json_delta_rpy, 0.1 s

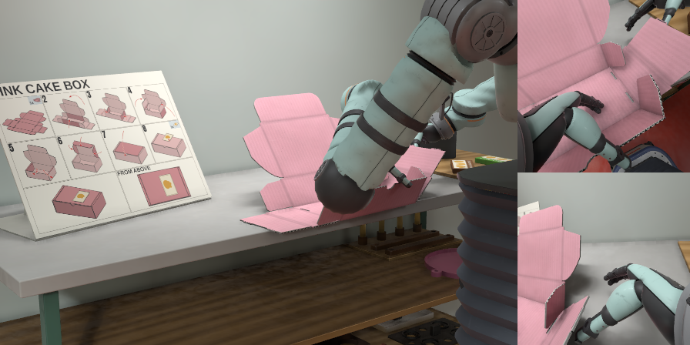R 548 -108 62, -13 80 -58, 99 6 -14, 81, tips 13 -11 103, 18 89 104, 3 90 106. L 392 59 37, -39 -44 -81, -89 -5 46, 81, tips 12 10 103, 18 -89 104, 6 -84 105. Base. Camera -718 1144 385, 81 -56 -20, -57 -82 -2

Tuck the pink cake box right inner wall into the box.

{"right": {"position": {"x": -0.2, "y": -0.1, "z": 1.1}}, "left": {"middle": {"middle_x": -0.1, "middle_y": -1.2, "middle_z": 0.0}}}
